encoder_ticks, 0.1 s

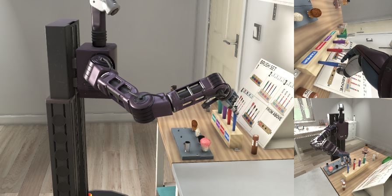R joints 67 51 -48 77 104 -65 -92, 615 -228 143, 64 10 -76, -8 99 6, 11, tips 12 22 104, 13 55 105, 5 36 56, -8 34 49, -19 34 45. Torso joints 558. Base. Camera 351 -1564 637, -5 95 -32, 100 6 1
2815,2628,1501,2925,3228,1307,1000,11,12,22,104,13,55,105,5,36,56,-8,34,49,-19,34,45,558,0,0,2048

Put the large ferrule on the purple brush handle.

2815,2631,1502,2930,3228,1307,1003,11,12,23,105,12,56,105,5,35,59,-8,34,51,-18,34,47,558,0,0,2048
